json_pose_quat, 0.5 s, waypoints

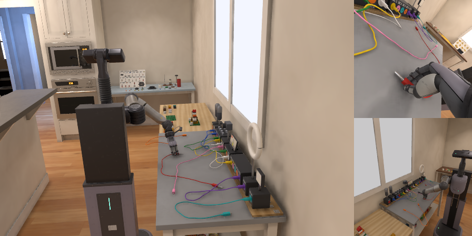R 207 -386 815, 2 -19 -98, -100 -6 0, 8, tips 13 28 104, 19 49 105, 4 49 105, -11 45 102. Base. Camera -1510 -333 1582, 96 -4 -29, -5 -100 -4
{"arm": {"position": [0.207, -0.386, 0.815], "rotation": [0.064, 0.723, -0.684, 0.071], "gripper": 0.008, "thumb": [0.013, 0.028, 0.104], "index": [0.019, 0.049, 0.105], "middle": [0.004, 0.049, 0.105], "ring": [-0.011, 0.045, 0.102]}, "base": [0.000, 0.000, 0.000]}

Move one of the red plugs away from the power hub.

{"arm": {"position": [0.207, -0.386, 0.814], "rotation": [0.064, 0.723, -0.684, 0.072], "gripper": 0.029, "thumb": [0.012, 0.015, 0.104], "index": [0.018, 0.064, 0.105], "middle": [0.004, 0.063, 0.105], "ring": [-0.012, 0.063, 0.103]}}
